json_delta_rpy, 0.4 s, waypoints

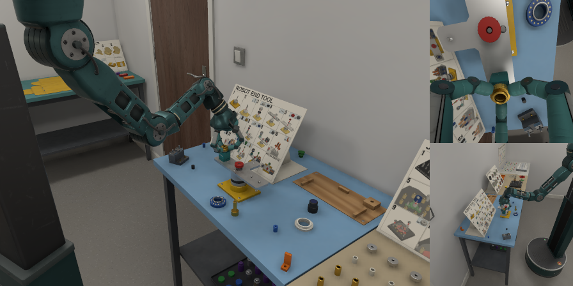R 580 -99 975, 0 1 -100, -43 90 0, 24, tips 0 -22 136, 17 10 136, -17 10 137. Base. Camera -353 -639 1529, 76 47 -44, 52 -85 -2

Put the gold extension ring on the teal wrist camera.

{"arm": {"position": {"x": 2.5, "y": 0.5, "z": -1.2}, "rotation": {"roll": -0.4, "pitch": 0.4, "yaw": -50.1}, "grip": 0.06, "thumb": {"thumb_x": 0.0, "thumb_y": 3.5, "thumb_z": -2.3}, "index": {"index_x": -4.9, "index_y": -3.9, "index_z": -2.8}, "middle": {"middle_x": 4.9, "middle_y": -3.9, "middle_z": -2.9}}}
